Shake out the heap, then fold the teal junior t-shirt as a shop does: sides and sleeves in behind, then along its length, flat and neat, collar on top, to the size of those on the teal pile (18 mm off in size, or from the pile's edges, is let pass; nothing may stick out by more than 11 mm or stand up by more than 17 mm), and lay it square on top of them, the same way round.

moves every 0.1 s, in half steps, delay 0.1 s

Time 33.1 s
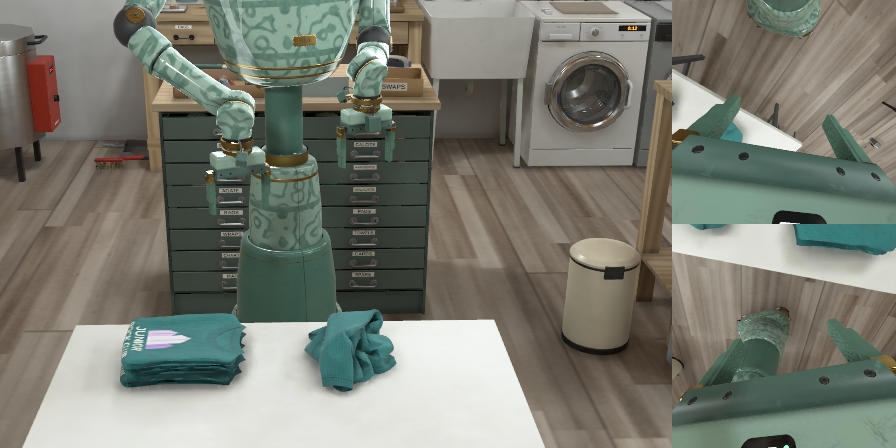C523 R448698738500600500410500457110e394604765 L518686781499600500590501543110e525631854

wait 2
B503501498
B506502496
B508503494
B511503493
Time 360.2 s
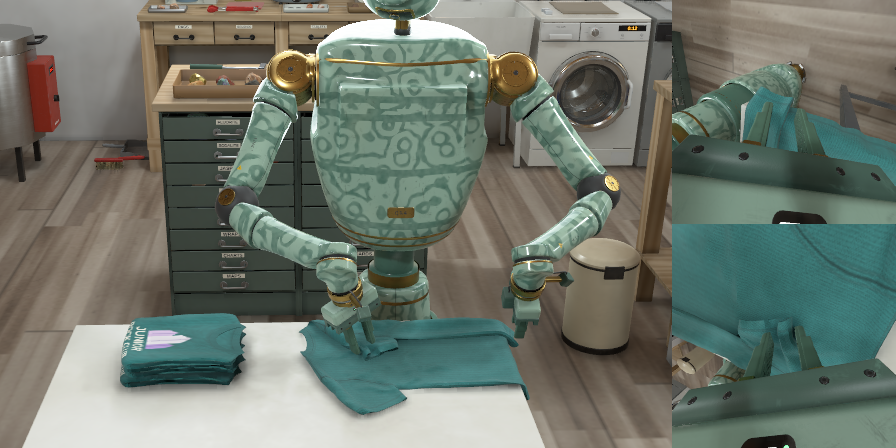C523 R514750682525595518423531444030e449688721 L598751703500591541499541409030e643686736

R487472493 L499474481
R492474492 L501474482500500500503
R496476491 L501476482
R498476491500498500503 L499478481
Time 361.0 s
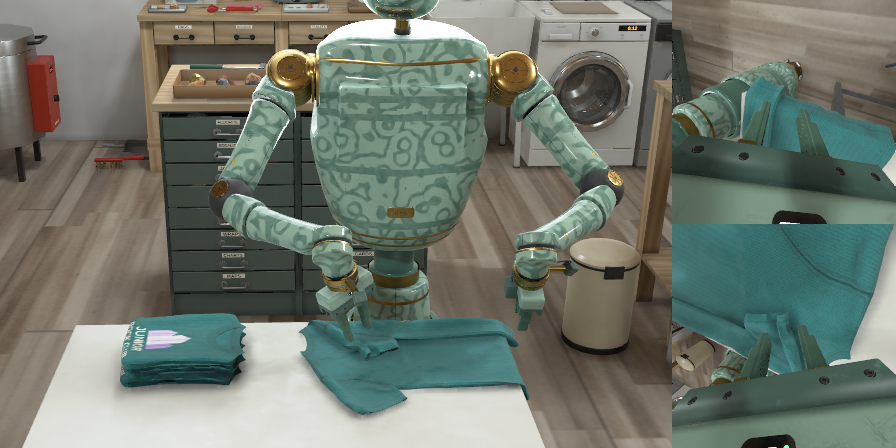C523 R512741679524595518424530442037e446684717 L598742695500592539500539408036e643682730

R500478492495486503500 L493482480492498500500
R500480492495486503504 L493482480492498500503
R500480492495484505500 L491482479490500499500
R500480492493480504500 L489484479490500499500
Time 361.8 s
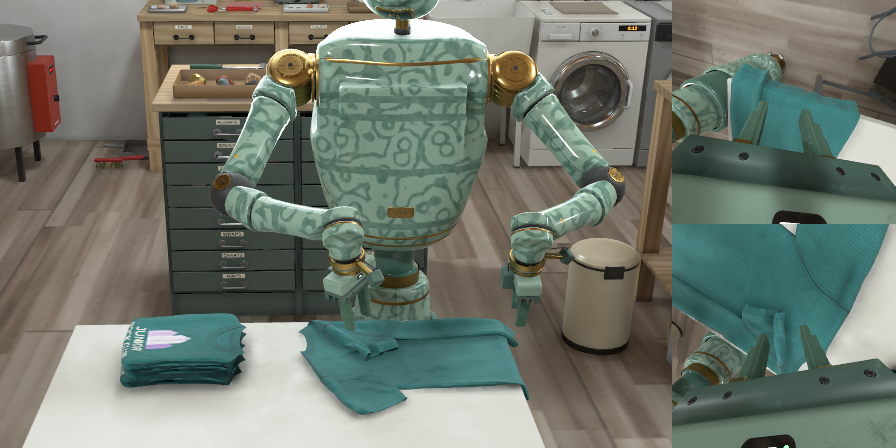C523 R512732675514598513442519421041e449679712 L594734686500597525502525403042e642680726

R500482492490472506500 L485486478484498500500
R500482492490470508500 L486486476484498500503
R503480490488470507500 L486486476484498500500e490510499
R504480491488468507500 L484488475482498499500
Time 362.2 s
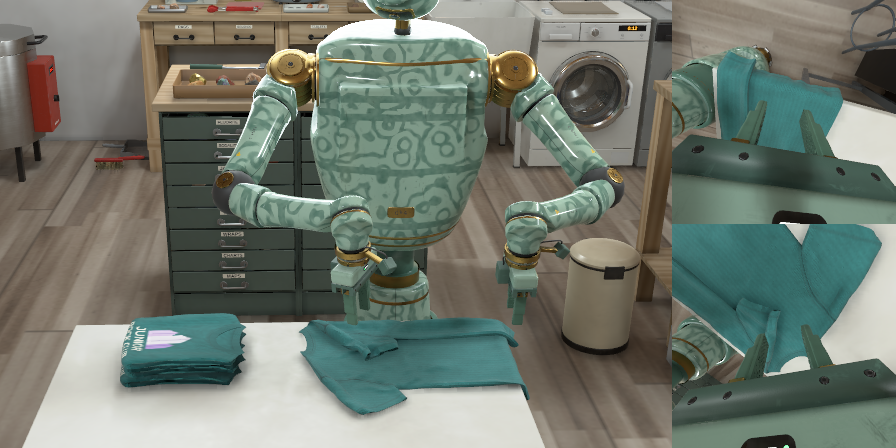C523 R512728673508599509457512411045e450677710 L591731681500599515503515401045e641680726

R506480491488466507500 L481488477482498499500
R507482489488468507503 L483488477482496499500
R503490495493480504500 L489492485488498499500
R501496498 L497498495496500499503
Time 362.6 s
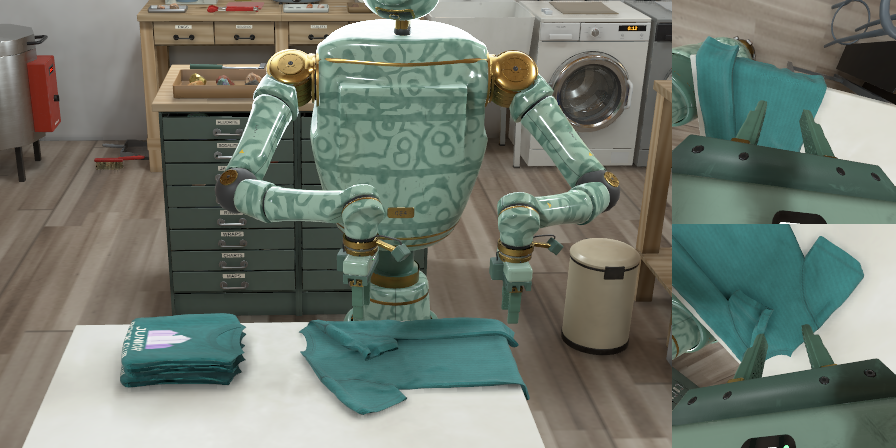C523 R513724671501600501481501402048e452675707 L587729675500600501505501400045e639682726

hold
hold
hold
hold
R502514517500516500494
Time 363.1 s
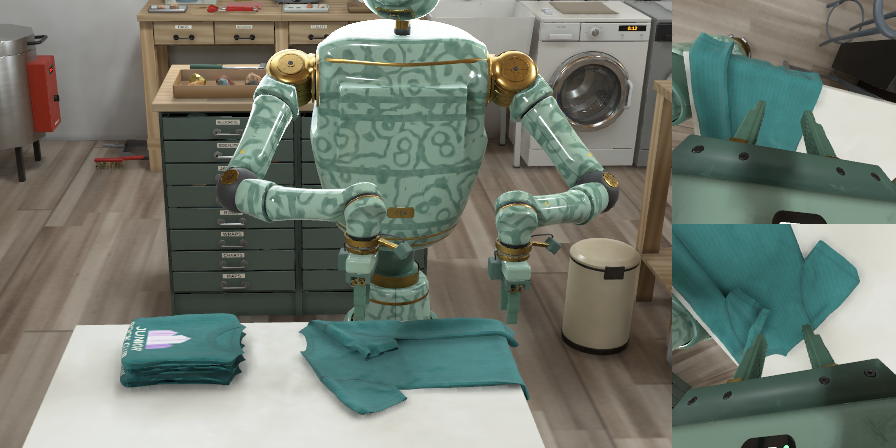C523 R513724671501600500482500402048e452675707 L587729675500600500505500400048e639682726

R507530531499532502488
R507536537499538502500
R507534537500536500494e498526522
R506534534500536500500
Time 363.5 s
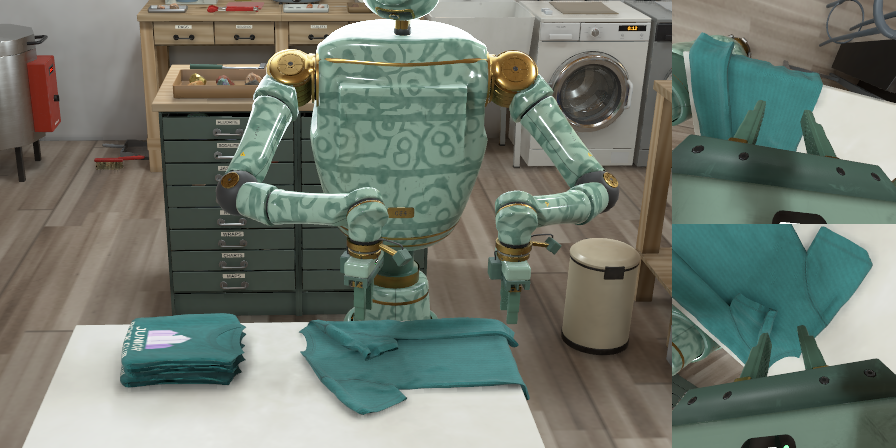C523 R514729676500600500465500407036e452677709 L587729675500600500505500400048e639682726

R506534533500534500495
R507532529500530500500
R505530528500528500494
R506530526500526500500
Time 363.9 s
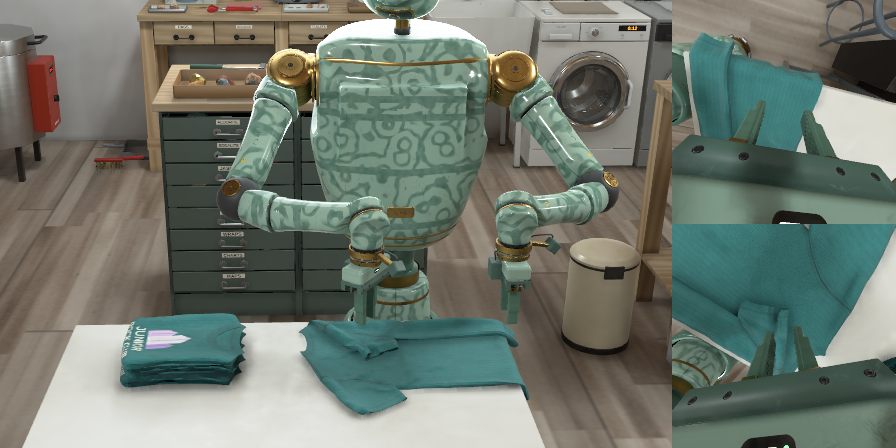C523 R516737683500600500440500420019e451683714 L587729675500600500505500400048e639682726

R504530524500524500495
R503528519500522500500
R503526519500518500495
R504526517500516500500
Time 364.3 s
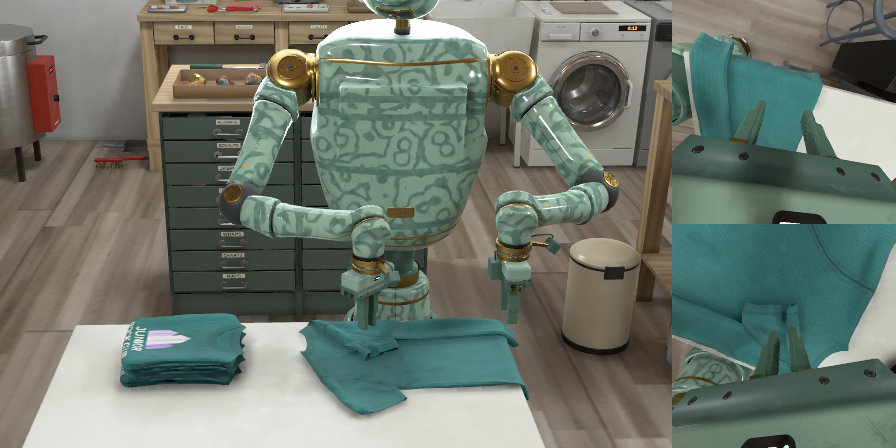C523 R517743688500600500427500431008e452687717 L587729675500600500505500400048e639682726

R502526515500514500500
R502524509500510500500
R502524507500506500492
R501524504
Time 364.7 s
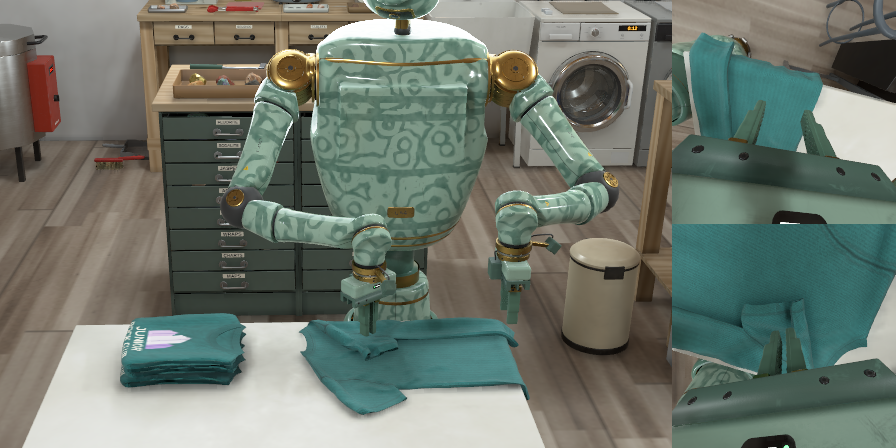C523 R517748690500600500422500438008e452689719 L587729675500600500505500400048e639682726

R501522502
R500522500
R499524502
R499522502
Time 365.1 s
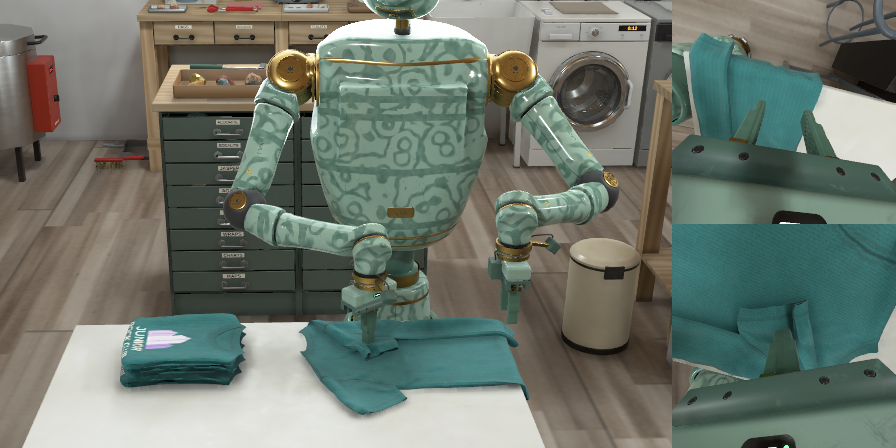C523 R518754690500600500421500438000e454691721 L587729675500600500505500400048e639682726

R500516500500502500510
R498510499500502500506
R498506499
R497502497498500501508
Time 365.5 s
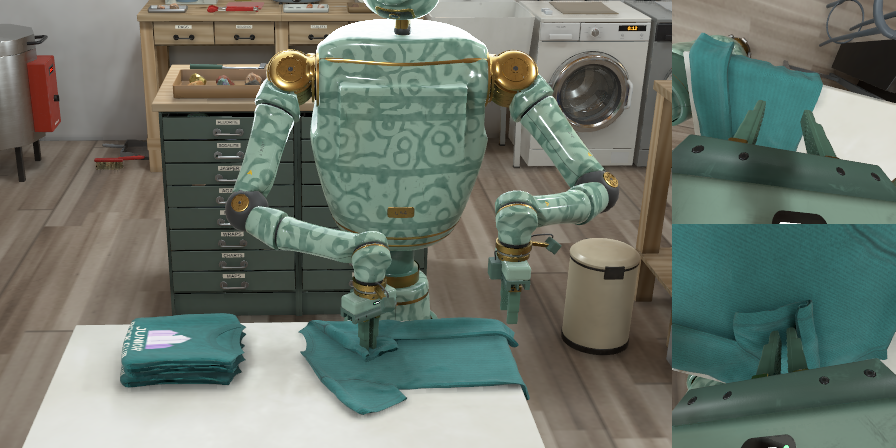C523 R517757690500600500421500439002e454692722 L587729675500600500505500400048e639682726

R495500497497500503515
R493498496497500503500
R493498494495500505507
R491498494491500510500
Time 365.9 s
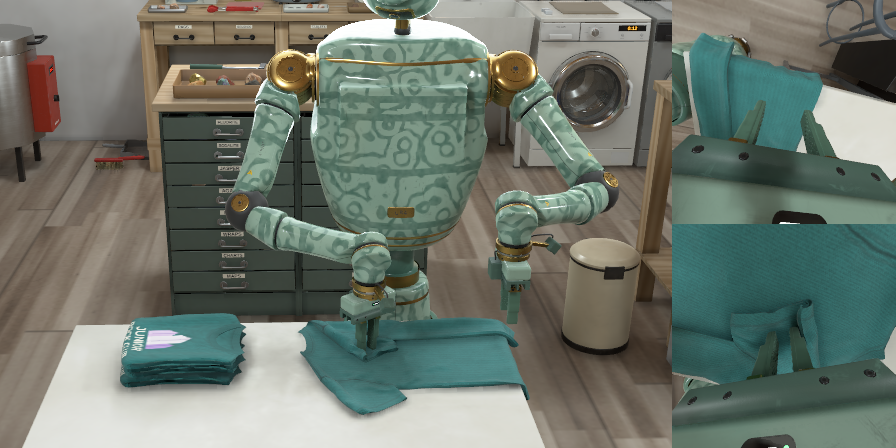C523 R516757690498600499421498439017e454692722 L587729675500600500505500400048e639682726

R493498496490500514508
R493498496490500514500
R493496494488498513507
R491498494491500512500
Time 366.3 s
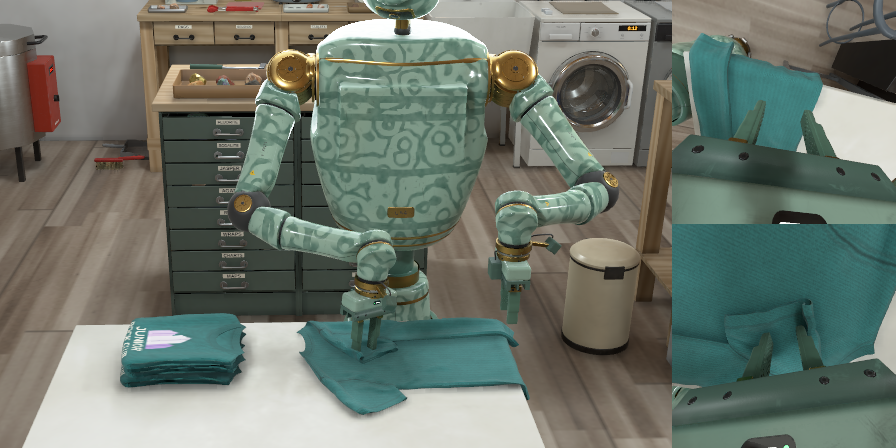C523 R515757688489599491421486440039e456692721 L587729675500600500505500400048e639682726

R493498496494500509507
R493498496
R493502496500500500508
R491502494
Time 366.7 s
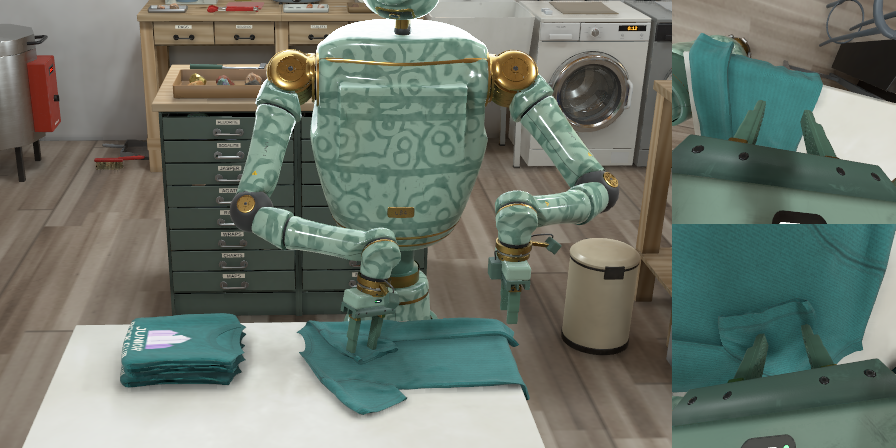C523 R514756687484598488423480440046e457692721 L587729675500600500505500400048e639682726

R491502494500500500506
R491500496500500500500
R493500496502500499497
R495496497503498497500
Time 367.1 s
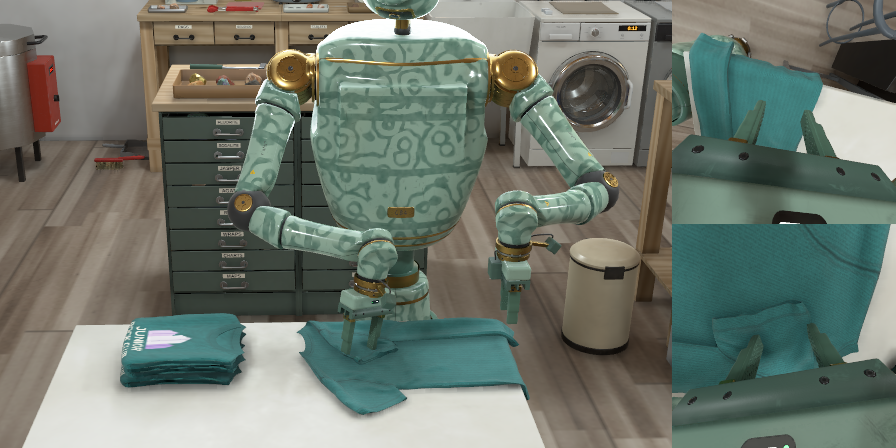C523 R512756686485598488422481440060e455691721 L587729675500600500505500400048e639682726

R497488497505496495500
R498478499508494492500
R500470500509492488500
R500464500512488485500
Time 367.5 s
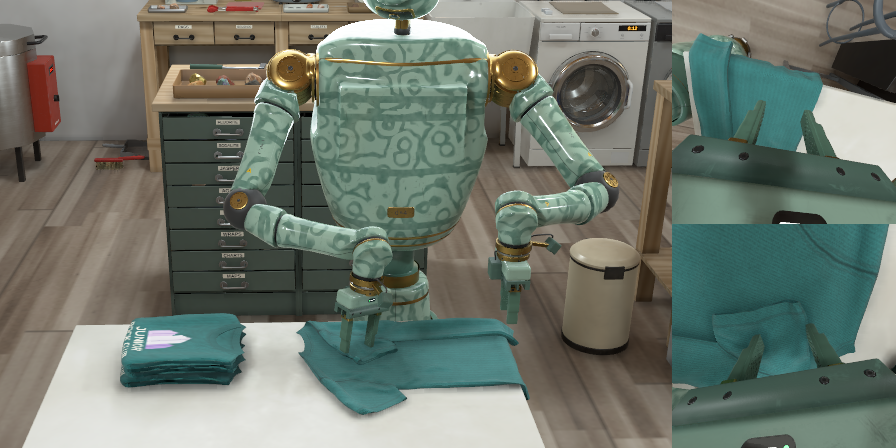C523 R511753686490599493424488437057e452689720 L587729675500600500505500400048e639682726

R501462502515488483500
R501472502509492488500
hold
R500496500502500499500
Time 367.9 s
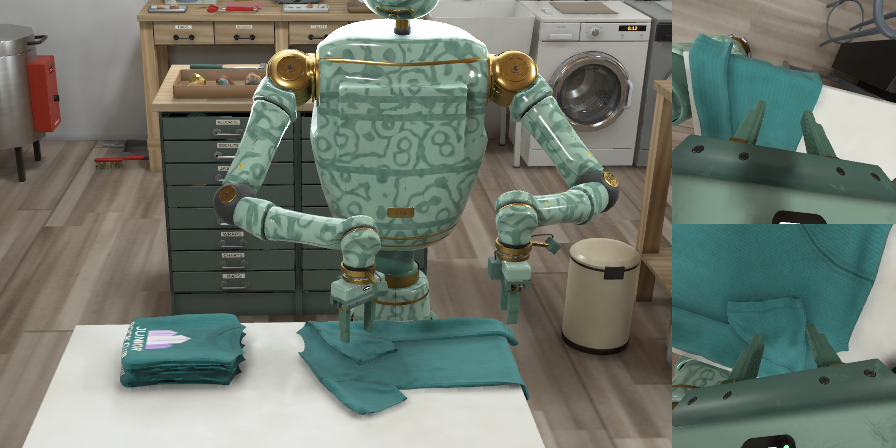C523 R511746686500600499428499431057e448687719 L587729675500600500505500400048e639682726

hold
hold
hold
B502500500
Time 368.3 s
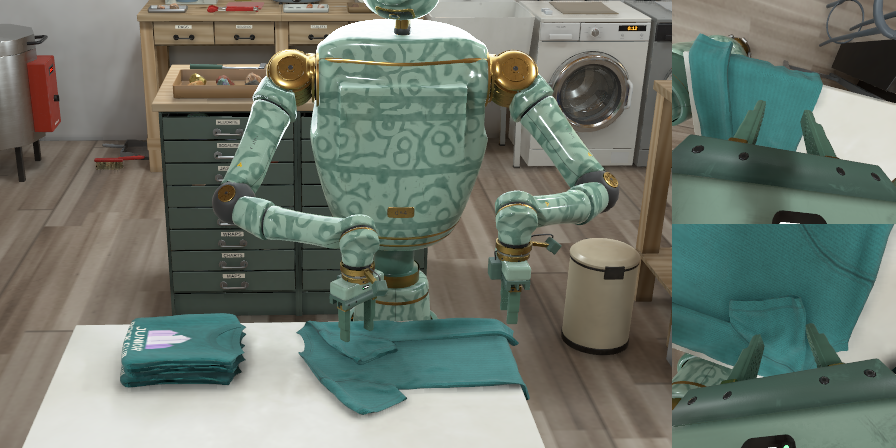C523 R511746686500600500428501431057e448686719 L587729675500600500505500400048e639682726

B507500500
B513500500
B518499500
B519499500
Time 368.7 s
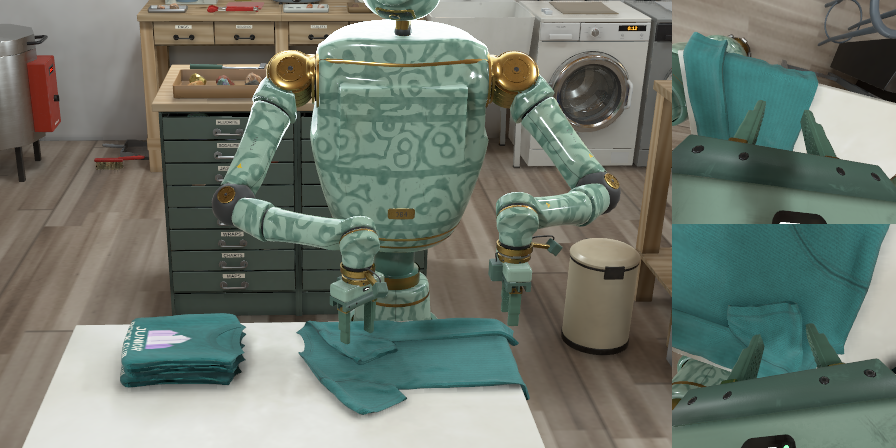C523 R511746682500600500428500431057e448686716 L587729672500600500505500400048e639682723

B515500500
B508500500
R501498504
hold
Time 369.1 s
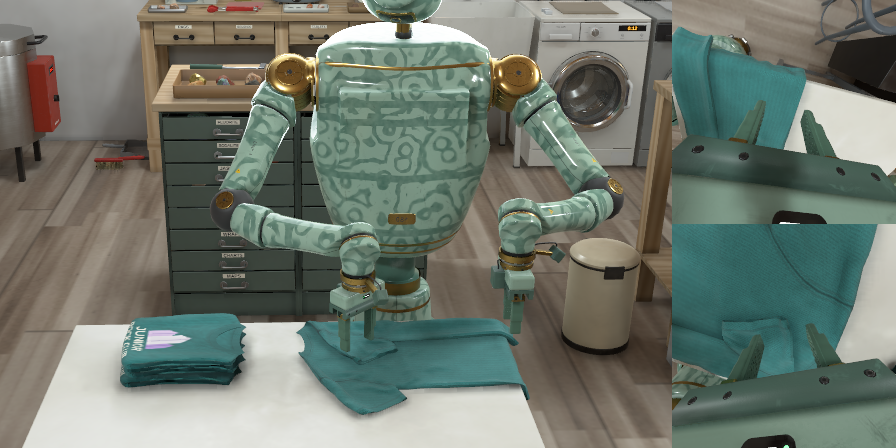C523 R511746677500600501428501431057e448686710 L587729666500600500505500400048e639682717

hold
hold
hold
hold
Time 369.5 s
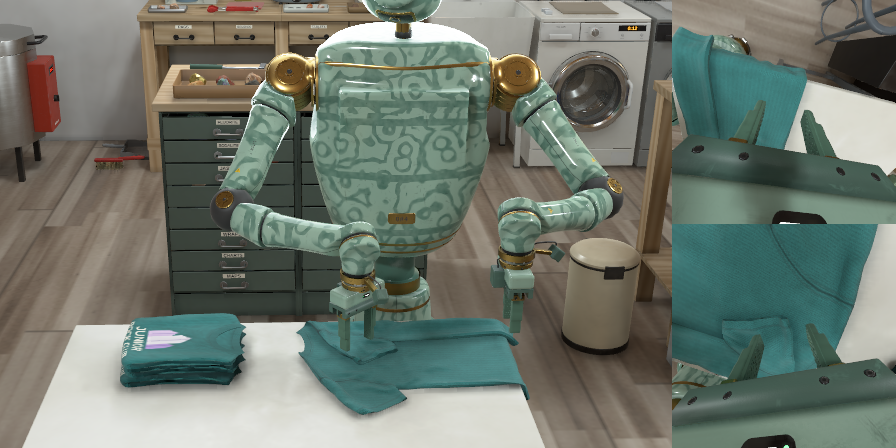C523 R511746677500600501428501431057e448686710 L587729666500600500505500400048e639682717

R501498498500498500497
R500492484500492500500 L501504498
R500486467500484500500 L501508496
R500484459500478500500 L501510496
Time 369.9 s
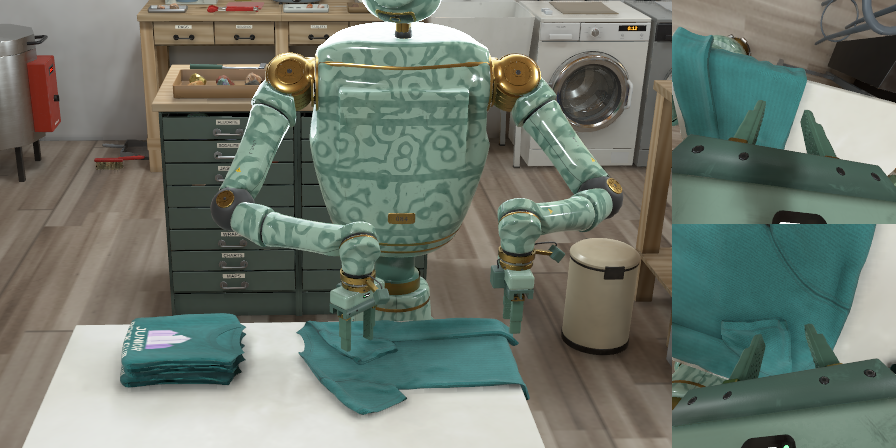C523 R511745675500600500430500428054e449686709 L587729666500600500505500400048e639682717

R501486457500478500500 L501512496
R500488459500478500500 L501514496
R500490461498480499497 L502514494
R500492461498480499500 L502516494
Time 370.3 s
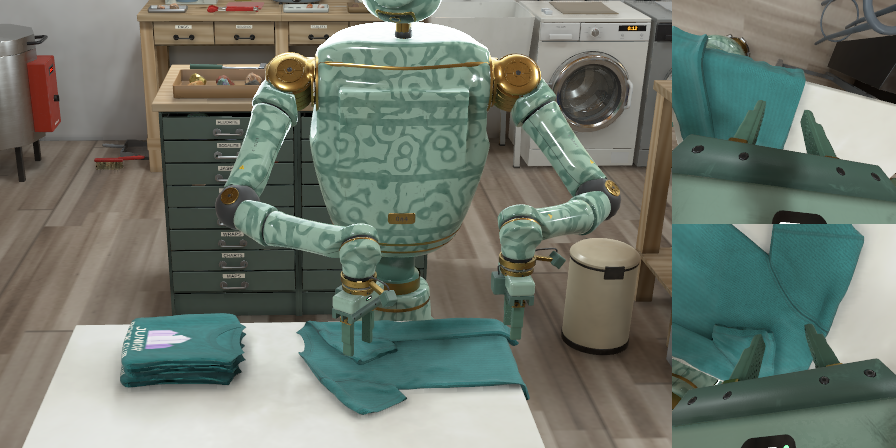C523 R511743665500600501443501418054e452683705 L587732665500600500505500400048e638683717

R502492461498480499500 L502516494
R501494463500480500500 L502518494
R501496465500480500500 L502518492
R501496465498480499500 L502518492
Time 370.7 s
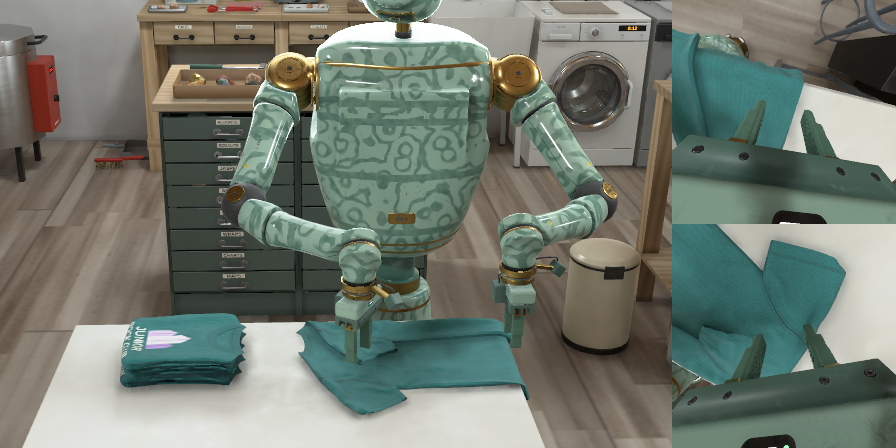C523 R511742657500600501456501410051e455681702 L587736663500600500505500400048e636684718

R501496465498482499496 L502518492
R502498468500482500500 L502518492
R502498468500482500500 L502518492
R502500469498482499500 L502518492
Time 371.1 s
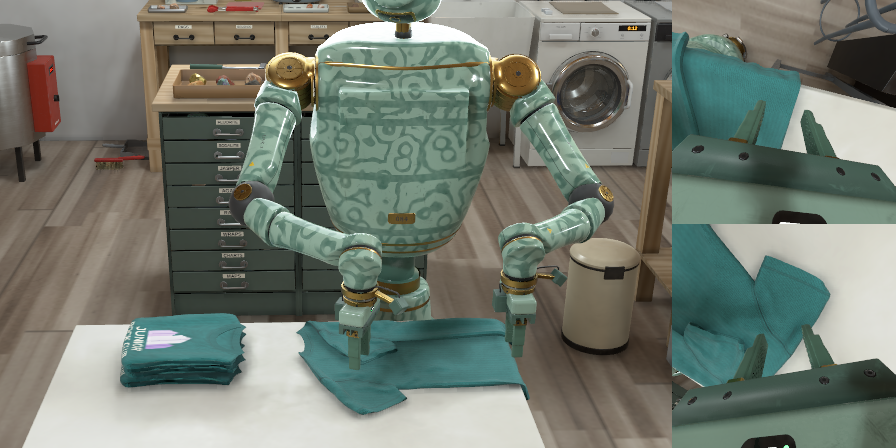C523 R512741649500600501470501404047e461679698 L588741661500600500505500400048e634686718

R502502469498482499500 L502518494
R500506469498482499500 L502518494
R501508471500482500500 L502516492
R501510471500482500500 L502514492
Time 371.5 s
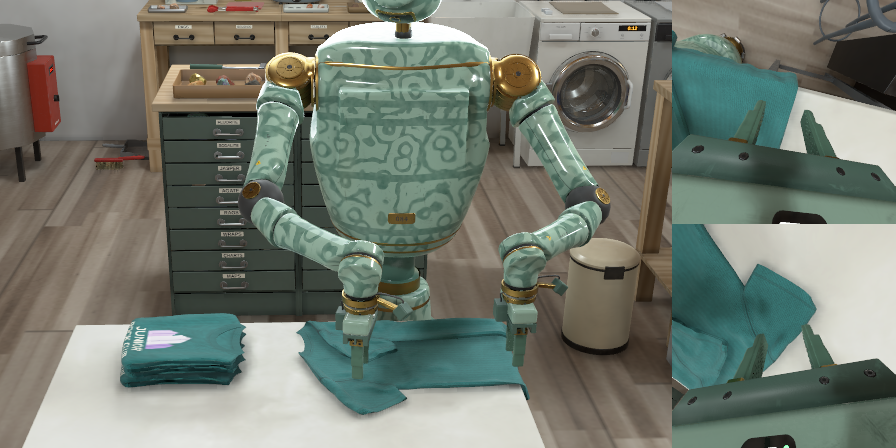C523 R512743642500600501483501401047e466677696 L588745660500600500505500400048e632687718

R503512472498484499500 L502514494
R503514474498484499500 L501514496
R502518476498484501500 L502512494
R502520476498484499500 L502510494
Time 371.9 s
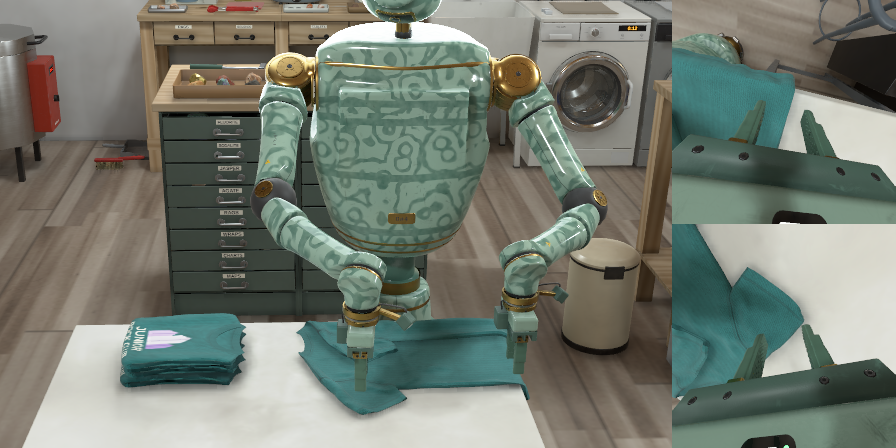C523 R512745637500600500494500400047e470676694 L589747658500600500505500400048e631688717

R502518478500486500500 L501508496
R500510485500490500500
L500502500
hold
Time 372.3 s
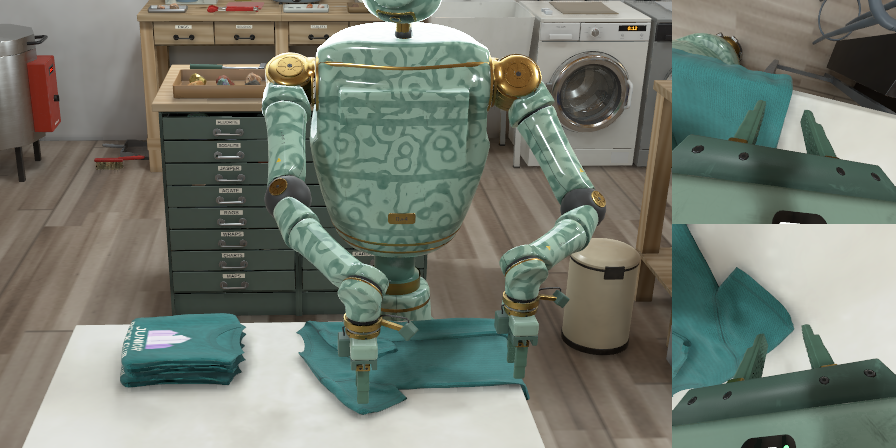C523 R513748633500600500503500400047e478674693 L589749658500600500505500400048e630688717

hold
R502516501 L501512502
R504532501 L503526503
R504536501 L501530502
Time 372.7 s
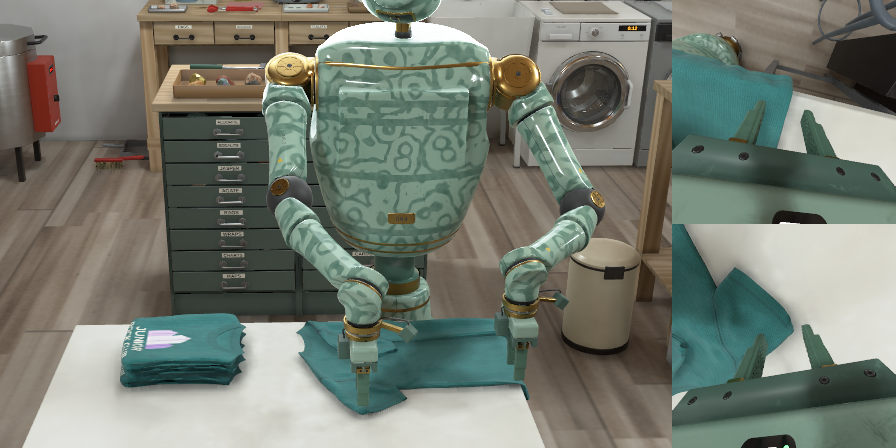C523 R513752633500600500503500400047e480674693 L589752658500600500505500400048e630689718

R504530501 L501526502
R504524499 L501522502
R502520501 L501518502
R502512501 L499510502
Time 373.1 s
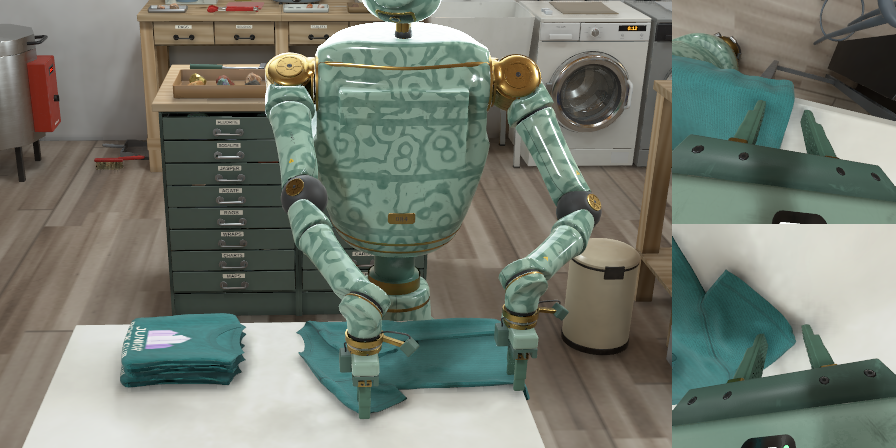C523 R514757633500600500503500400047e486674693 L589757658500600500505500400048e629690718

R500508500 L499506502
R500504500
R499504502500502500493 L500504500500500500492
R499504502 L499504502
